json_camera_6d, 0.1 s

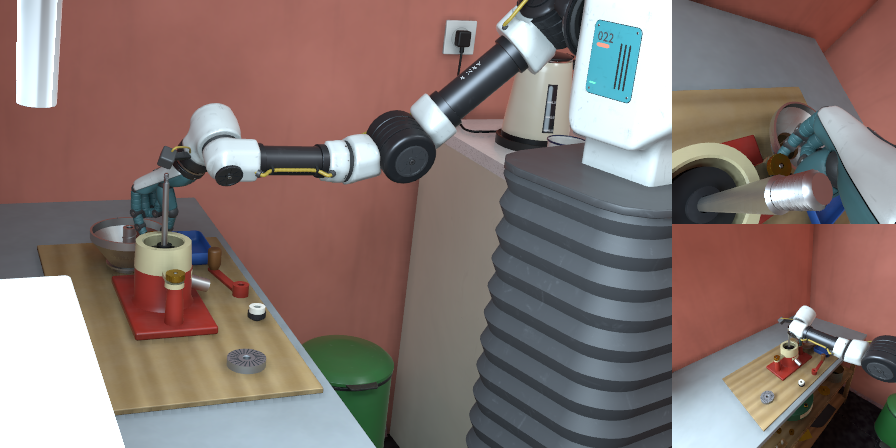R -307 16 1712, -9 94 33, -88 -23 42, 11, tips 14 28 124, 16 64 125, 7 44 66, -10 40 59, -21 40 53. Base. Camera 714, 8 -94 -33
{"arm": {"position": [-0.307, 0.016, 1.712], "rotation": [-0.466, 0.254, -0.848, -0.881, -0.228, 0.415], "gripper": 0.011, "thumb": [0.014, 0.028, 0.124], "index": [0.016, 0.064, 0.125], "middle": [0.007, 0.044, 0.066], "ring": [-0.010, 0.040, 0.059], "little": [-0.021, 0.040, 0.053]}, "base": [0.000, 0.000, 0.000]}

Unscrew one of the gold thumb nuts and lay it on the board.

{"arm": {"position": [-0.307, 0.015, 1.712], "rotation": [-0.230, 0.302, -0.925, -0.969, -0.156, 0.190], "gripper": 0.000, "thumb": [0.018, 0.059, 0.112], "index": [0.021, 0.033, 0.111], "middle": [0.007, 0.044, 0.063], "ring": [-0.010, 0.041, 0.057], "little": [-0.021, 0.041, 0.051]}, "base": [0.000, 0.000, 0.000]}
